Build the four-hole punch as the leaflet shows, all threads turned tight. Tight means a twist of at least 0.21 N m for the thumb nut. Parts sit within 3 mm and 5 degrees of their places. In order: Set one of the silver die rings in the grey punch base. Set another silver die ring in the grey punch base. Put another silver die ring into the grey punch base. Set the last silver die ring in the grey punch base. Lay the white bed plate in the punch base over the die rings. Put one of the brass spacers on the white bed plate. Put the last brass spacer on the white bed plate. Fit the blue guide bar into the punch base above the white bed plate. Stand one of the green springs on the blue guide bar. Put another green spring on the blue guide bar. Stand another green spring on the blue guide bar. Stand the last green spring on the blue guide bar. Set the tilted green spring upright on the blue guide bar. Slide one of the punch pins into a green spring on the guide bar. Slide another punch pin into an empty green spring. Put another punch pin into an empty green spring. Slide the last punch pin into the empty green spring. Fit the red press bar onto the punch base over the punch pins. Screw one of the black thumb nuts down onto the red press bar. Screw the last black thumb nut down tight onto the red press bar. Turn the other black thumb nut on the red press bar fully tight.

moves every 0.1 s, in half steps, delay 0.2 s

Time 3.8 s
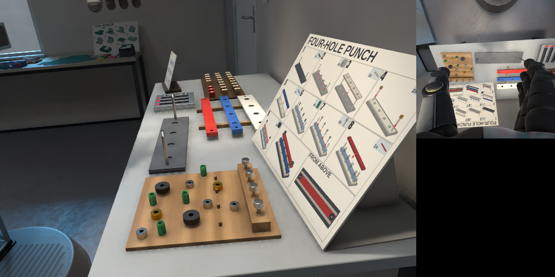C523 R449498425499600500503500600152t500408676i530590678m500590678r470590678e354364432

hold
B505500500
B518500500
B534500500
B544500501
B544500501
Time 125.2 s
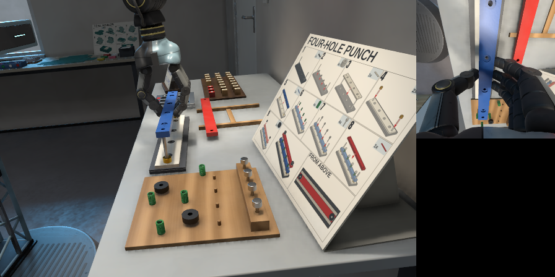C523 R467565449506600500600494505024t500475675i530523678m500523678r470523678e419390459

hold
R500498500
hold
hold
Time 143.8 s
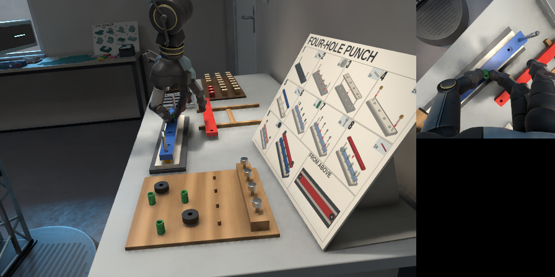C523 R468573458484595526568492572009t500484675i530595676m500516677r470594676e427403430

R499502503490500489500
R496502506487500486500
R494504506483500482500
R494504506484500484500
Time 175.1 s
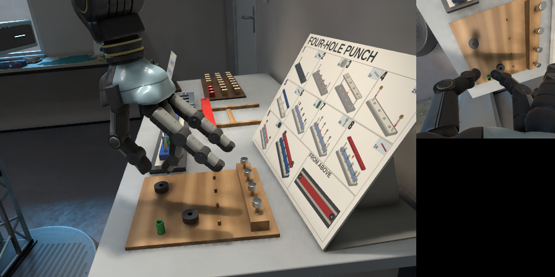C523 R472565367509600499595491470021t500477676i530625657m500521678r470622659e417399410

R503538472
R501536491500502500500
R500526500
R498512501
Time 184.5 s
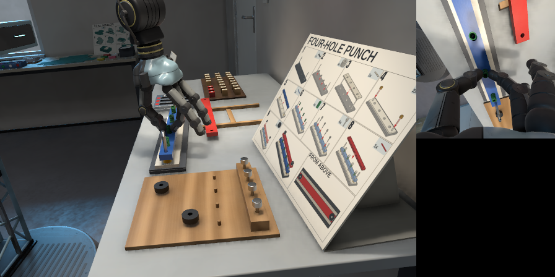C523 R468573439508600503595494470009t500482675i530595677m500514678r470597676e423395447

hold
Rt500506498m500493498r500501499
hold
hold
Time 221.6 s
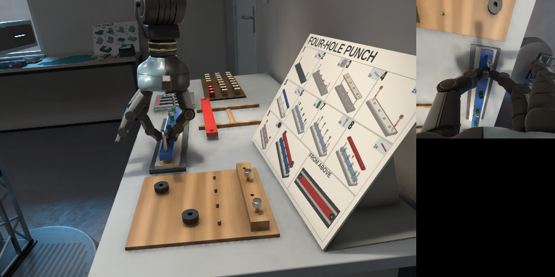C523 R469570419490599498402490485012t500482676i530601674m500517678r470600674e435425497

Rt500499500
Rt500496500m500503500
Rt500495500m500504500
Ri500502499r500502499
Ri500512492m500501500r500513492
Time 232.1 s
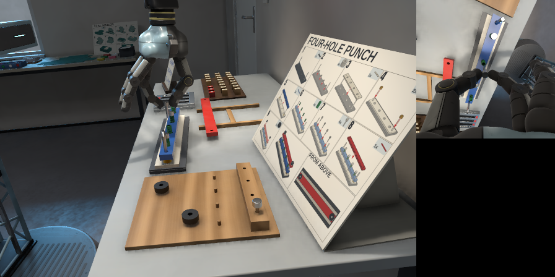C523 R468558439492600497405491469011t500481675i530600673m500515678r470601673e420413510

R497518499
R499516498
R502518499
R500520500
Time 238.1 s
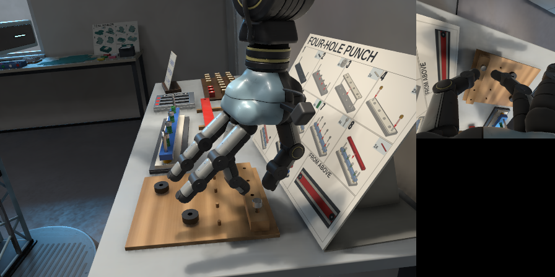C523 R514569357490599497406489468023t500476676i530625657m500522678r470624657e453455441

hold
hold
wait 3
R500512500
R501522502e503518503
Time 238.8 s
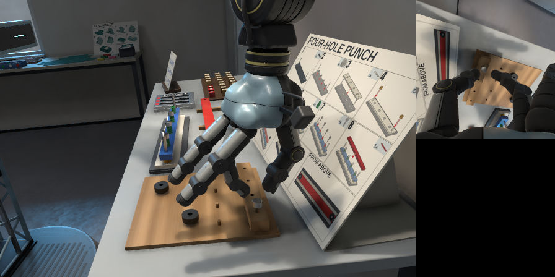C523 R514570357490599497406489468023t500476676i530625657m500522678r470624657e453456441

R501530502e503522503
R501528502e503520501
R497522499
R499514498
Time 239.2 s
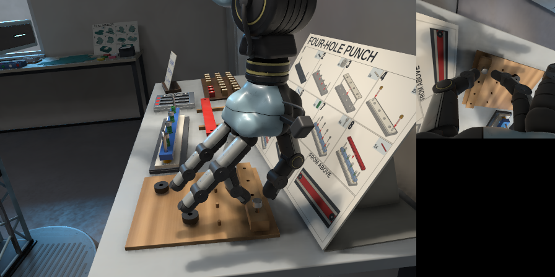C523 R514574357490599497406489468023t500476676i530625657m500522678r470624657e453459441

hold
hold
Rt500501500m500498500
Rt500505500m500495500
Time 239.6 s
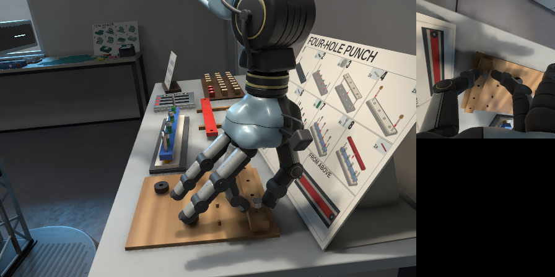C523 R514577357490599497406489468023t500476676i530625657m500522678r470624657e453461441

Rm500495500
Rt500505500m500495500
Rt500505500m500495500
Rt500501500m500499500
Rt500503499i500498501m500494498r500498502
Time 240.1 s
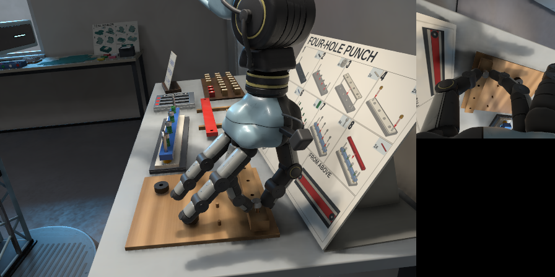C523 R514577357490599497406489468014t500480676i530625657m500517678r470624657e453461441

Rt500504498i500494505m500492496r500493506
Ri500493506r500493506
Rt500506498i500492506m500492497r500492506
Ri500492506r500492506
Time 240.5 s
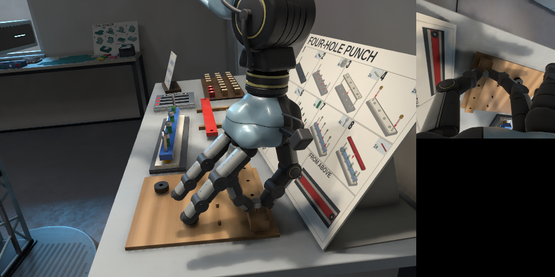C523 R514577357490599497406489468012t500481676i530622659m500516678r470622659e453461441

Ri500492506r500492506
Ri500492505r500492505
Ri500492505r500493505
R500492500
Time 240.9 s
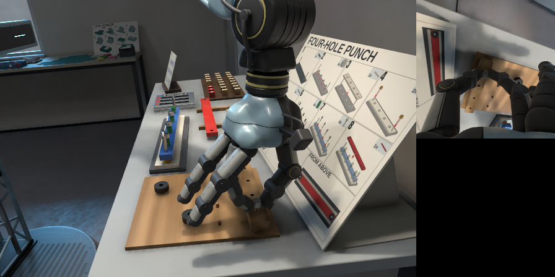C523 R514577357490599497406490468011t500481676i530613666m500516678r470613667e453461441

R500484500i500494503r500495503
R500478500r500499501
R498478501i500495502
R498478501
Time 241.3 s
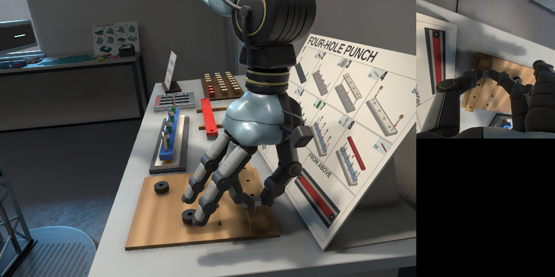C523 R514575357490599497406490468011t500481676i530603672m500516678r470604672e453459441

R498474501i500499501r500503498
R500470500r500504497
R500468500
R499476498r500501499
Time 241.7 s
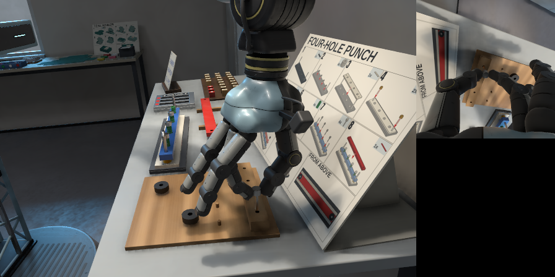C523 R514571357490599497406490468011t500481676i530600674m500516678r470607671e453457442

R499484498r500498501
Rr500496502
hold
Rr500496502
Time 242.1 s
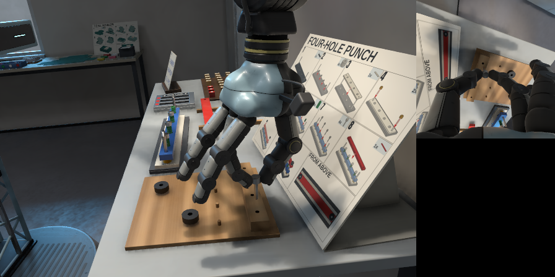C523 R514565357490599497406490468011t500481676i530600674m500516678r470608670e452453442

Rr500496502
R500498500r500495502
R499488503
R497478510500494500500
R487476536500476500500
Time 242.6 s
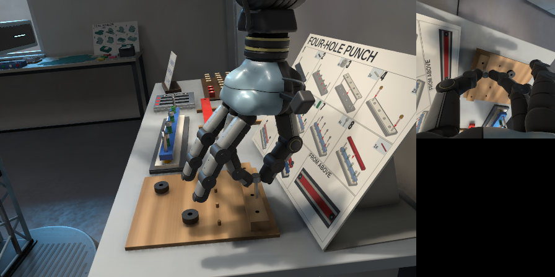C523 R514565357490599497406489468011t500481676i530600674m500516678r470601673e452453442

R473482564500458500500e489448573
R467484588498444501500
R462488598498436501500
R460490600501432502500
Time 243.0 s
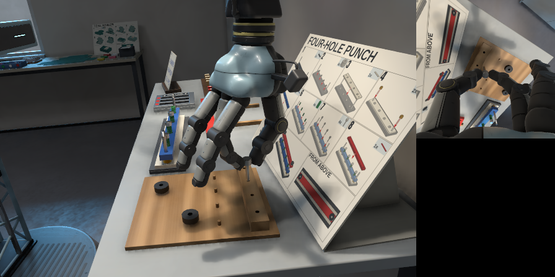C523 R510561366492600495415490448011t500481676i530600674m500516678r470600673e451446450

R460490600501432502500
R461488602499434503500e460428569
R461488602499434503500e456430564
R461490600501434502500e452430552
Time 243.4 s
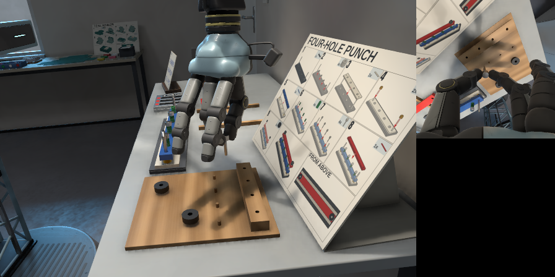C523 R502558387496600491451490414011t500481676i530600674m500516678r470600673e444429467

R460490598501434502500e450430540
R460488598500434500500e448430533
R462488598500434500500
R461490596501434502500
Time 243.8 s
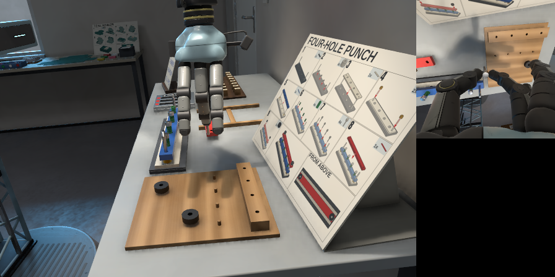C523 R493556409500599489498489401011t500481676i530600674m500516678r470600673e434413479

R462490598501434502500
R460490598501434502500
R460488598501434502500
R462488598501434502500
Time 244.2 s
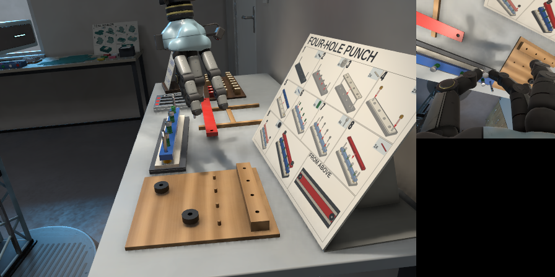C523 R484554433506599491552489415011t500481676i530600674m500516678r470600673e419396483

R462490598500434500500
R462490598500434500500
R461490596501434502500
R462490593501436502500e464472500
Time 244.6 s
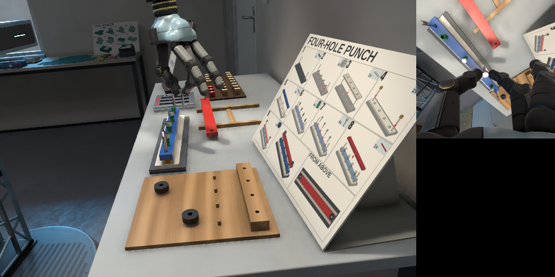C523 R475551454510599494587489451011t500481676i530600674m500516678r470600673e409386483

R464490591503440501500e468476500
R470496580503448501500
R475506562501458502500
R487522536500474500500
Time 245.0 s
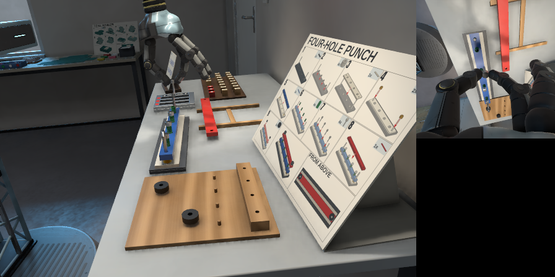C523 R468550474511599499599489494011t500481676i530600674m500516678r470600673e402381484

R494532513
R498530501
R500520500
R500508500
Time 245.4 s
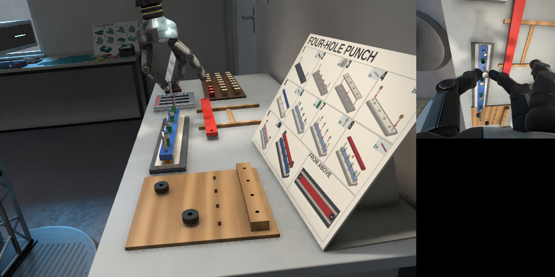C523 R466555478511599500599489506011t500481676i530600674m500516678r470600673e405383483

hold
hold
hold
hold
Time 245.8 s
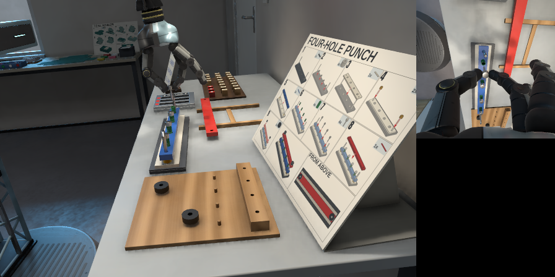C523 R466556478511599500599489506011t500481676i530600674m500516678r470600673e406384483

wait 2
R500510500501500502500
R501520502
R501526502
R500522500
R500518500
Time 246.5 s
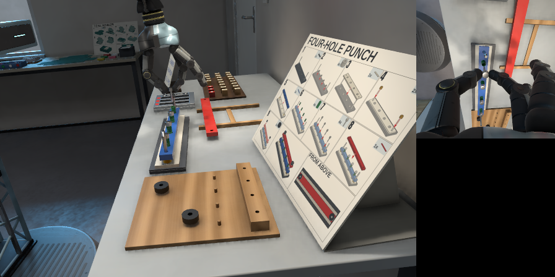C523 R466558479510600501599490506011t500481676i530600674m500516678r470600673e408385483

R500518500
R500524500
R500526500
R502520499
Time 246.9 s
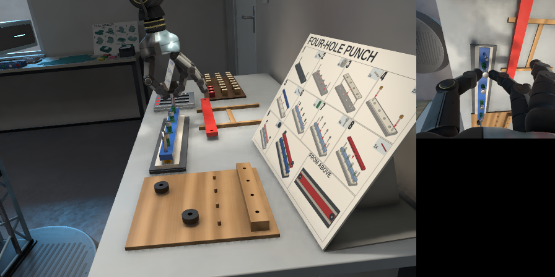C523 R466563479510600501599490505011t500481676i530600674m500516678r470600673e412388482

R500514500
R500510500
R500508500
hold
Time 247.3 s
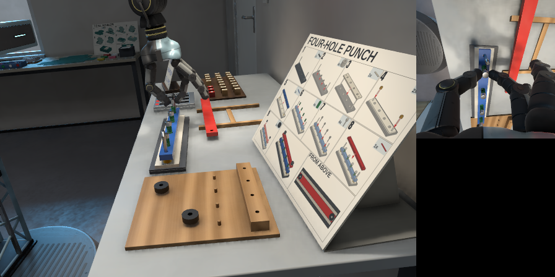C523 R466568479510600501599490505011t500481676i530600674m500516678r470600673e416392481

hold
R499500498
hold
hold
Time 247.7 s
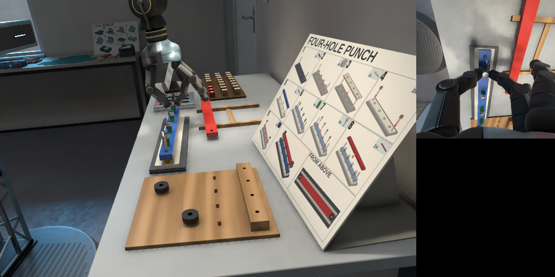C523 R466569479510600501599490505011t500481676i530600674m500516678r470600673e416392481

hold
R500502500
R500504500
R500506500
R500506500t500504499m500495499
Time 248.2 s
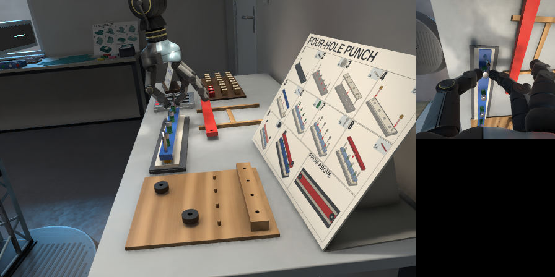C523 R466569479510600501599490505011t500481676i530600674m500516678r470600673e417392481

Rt500501500m500498500
Rt500499500m500500499
Rm500500499
Rt500499500m500501500
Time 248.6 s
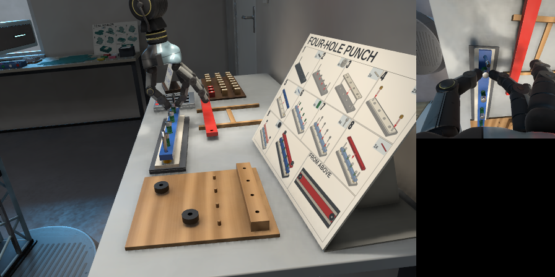C523 R466570479510600501599490505013t500481676i530600674m500517679r470600673e417393481

Rt500499500m500501500
Rt500497500m500503500
Rt500496500m500504500
Ri500506497r500506497
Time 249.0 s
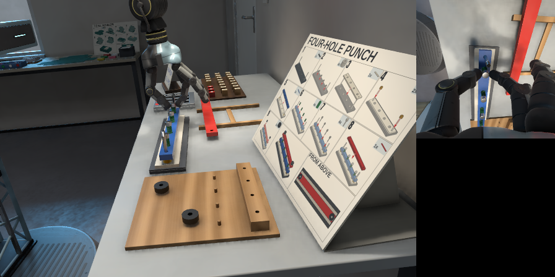C523 R466570479510600501599490505015t500480676i530600674m500518678r470600673e417393481

Ri500515491r500513492
Ri500516490r500515491
Ri500514490r500514491
Ri500510492r500510493
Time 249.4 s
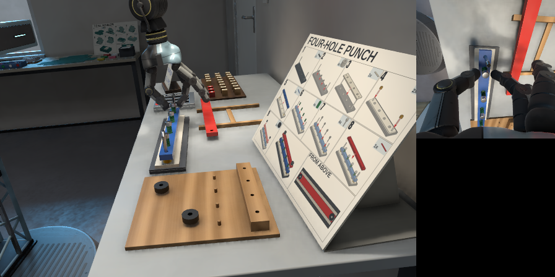C523 R466570479510600501599490505022t500476676i530610669m500522678r470608669e417393481

Ri500508493r500509493
hold
hold
R500494500
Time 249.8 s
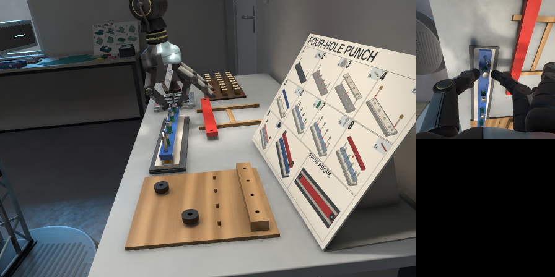C523 R466570479510600501599490505023t500476676i530622660m500522678r470621660e417393481

R500486500r500501499
R499480498
R499478498
R500484500
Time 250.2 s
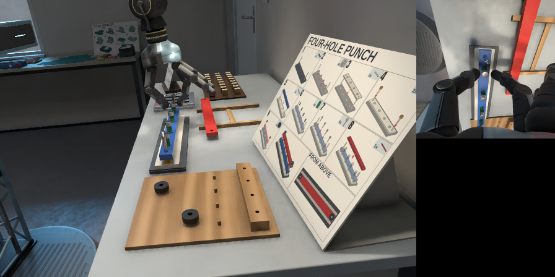C523 R466568479510600501599490505023t500476676i530624657m500522678r470624657e416391481

R501490502
hold
R500498500
hold
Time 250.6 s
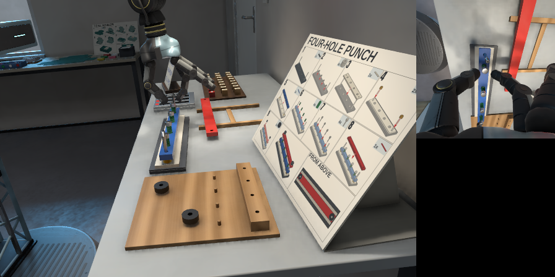C523 R466565479510600501599490506023t500476676i530624657m500522678r470625657e414390481

hold
Rm500501500
Rt500490504i500496504m500510503r500495504
Rt500468507i500485511m500530506r500485512
Rt500446504i500474518m500549505r500475517
Rt500442496i500473516m500550499r500473516
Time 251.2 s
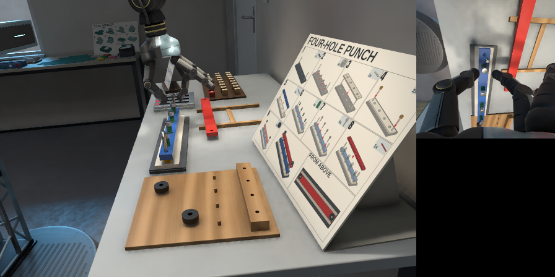C523 R466565479510600501599490505033t500471678i530623659m500527680r470622659e414390482

Ri500480510m500537494r500480510
Rm500523494r500489505
Rt500490496m500512496
Rt500495498
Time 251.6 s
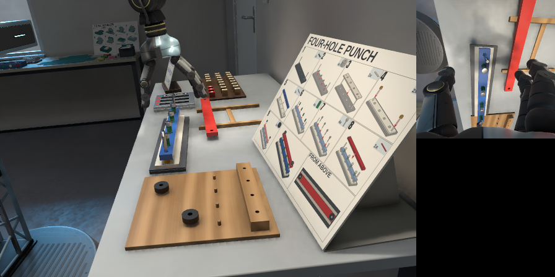C523 R466565479510600501599490505145t500414678i530593677m500582681r470594677e414390482

Rt500499499i500497500m500500499r500497500
R500498500t500503499i500494500m500495499r500494500
R500494500t500508500i500491500m500492500r500492500
R500490500t500510500i500490500m500491500r500491500
